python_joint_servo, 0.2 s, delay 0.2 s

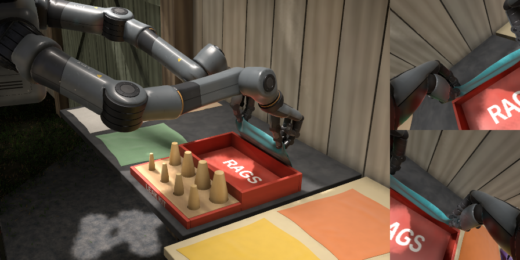R joints 48 53 -44 77 60 -54 16, 726 -304 125, 0 0 -100, 98 22 0, 0, tips 16 38 125, 24 51 125, 6 51 124, -14 43 56. L joints 83 8 -87 58 50 -72 91, 684 -114 127, 0 1 -100, -97 -23 -1, 0, tips 17 -41 122, 24 -56 125, 6 -54 125, -14 -43 56. Torso joints 667. Base. Camera 113 -1460 722, 27 87 -40, 95 -30 0
right.servo_j([0.837, 0.931, -0.772, 1.343, 1.045, -0.944, 0.286])
right.gripper.move(0.000)
right.move_thumb(0.016, 0.038, 0.125)
right.move_index(0.024, 0.051, 0.125)
right.move_middle(0.006, 0.051, 0.124)
right.move_ring(-0.014, 0.043, 0.056)
left.servo_j([1.456, 0.134, -1.514, 1.005, 0.872, -1.255, 1.588])
left.gripper.move(0.000)
left.move_thumb(0.017, -0.041, 0.122)
left.move_index(0.024, -0.056, 0.125)
left.move_middle(0.006, -0.054, 0.125)
left.move_ring(-0.014, -0.043, 0.056)
torso.move(0.667)
base.move(0.000, 0.000, 0.000)

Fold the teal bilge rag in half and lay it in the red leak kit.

right.servo_j([0.740, 0.981, -0.758, 1.445, 1.013, -0.910, 0.328])
right.move_thumb(0.019, 0.061, 0.116)
right.move_index(0.023, 0.039, 0.121)
right.move_middle(0.006, 0.042, 0.120)
right.move_ring(-0.013, 0.043, 0.056)
left.servo_j([1.411, 0.150, -1.526, 1.096, 0.827, -1.279, 1.661])
left.move_thumb(0.019, -0.056, 0.116)
left.move_index(0.023, -0.047, 0.121)
left.move_middle(0.006, -0.044, 0.121)
